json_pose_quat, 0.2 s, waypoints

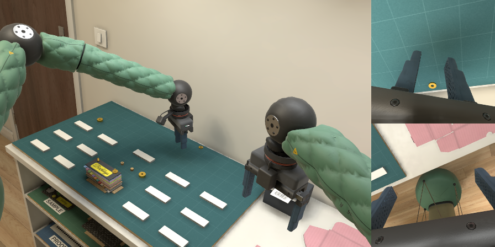R 651 -85 1090, 0 0 -100, 0 -100 0, 110. L 862 445 877, 9 -2 -100, 21 98 0, 34. Camera 144 -369 1606, 58 64 -51, 77 -64 6
{"right": {"position": [0.651, -0.085, 1.090], "rotation": [0.001, 1.000, 0.000, -0.001], "gripper": 0.110}, "left": {"position": [0.862, 0.445, 0.877], "rotation": [0.047, 0.108, 0.993, -0.006], "gripper": 0.034}}

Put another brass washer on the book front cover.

{"right": {"rotation": [0.000, 1.000, 0.000, -0.001]}, "left": {"position": [0.917, 0.446, 0.869], "rotation": [0.060, -0.005, 0.998, -0.001]}}
